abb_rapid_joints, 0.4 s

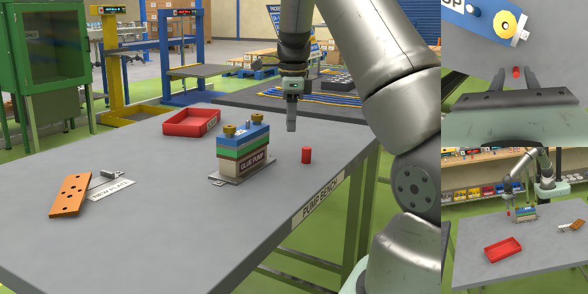R joints 28 39 -30 86 21 60 89, 426 -431 102, 0 0 -100, 46 -89 0, 42. Torso joints 498. Base. Camera 6 487 383, 54 -78 -32, -83 -56 -1
MoveAbsJ [27.9,39.3,-30.4,86.2,21.4,60.3,89.4], vmax, fine, tool0;
g_MoveTo 41.8;
Set_torso [498.2];
Set_base [0.0,0.0,0.0];

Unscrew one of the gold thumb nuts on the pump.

MoveAbsJ [18.0,41.0,-38.7,78.8,25.8,69.2,127.8], vmax, fine, tool0;
